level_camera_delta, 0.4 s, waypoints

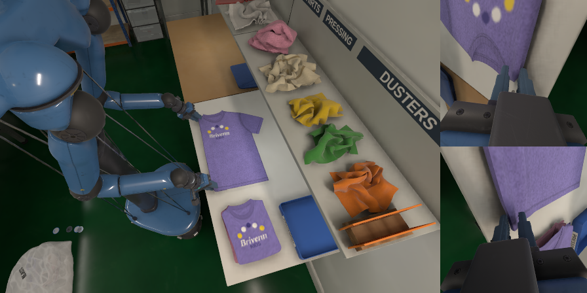R -63 969 356, 56 81 13, 79 -58 18, 18. L -159 969 775, 57 81 13, -79 58 -18, 18. Base. Camera 1002, -3 86 51, 100 3 0

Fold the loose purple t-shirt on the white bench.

R507456502497500513509 L507457502497500513508 B500500500
